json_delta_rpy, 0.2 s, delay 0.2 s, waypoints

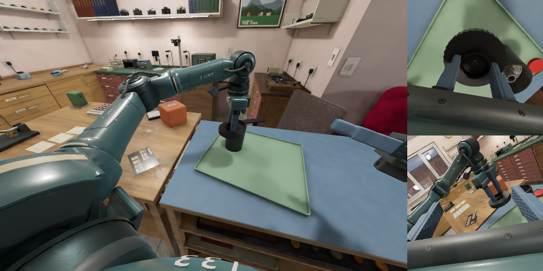R 451 -38 1176, 22 97 9, 92 -18 -35, 110. L 524 218 1053, 0 1 -100, 82 57 0, 44. Base. Camera 101 51 1320, 66 47 -58, 58 -82 0

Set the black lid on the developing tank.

{"right": {"position": {"x": 67.6, "y": 60.2, "z": -50.0}, "rotation": {"roll": -2.5, "pitch": 4.0, "yaw": -6.0}}, "left": {"position": {"x": 76.8, "y": 30.0, "z": 10.0}, "rotation": {"roll": 0.0, "pitch": -0.2, "yaw": 8.4}, "grip": 0.32}, "base": {"forward": -0.2, "left": 0.3, "turn_left": 0.0}}
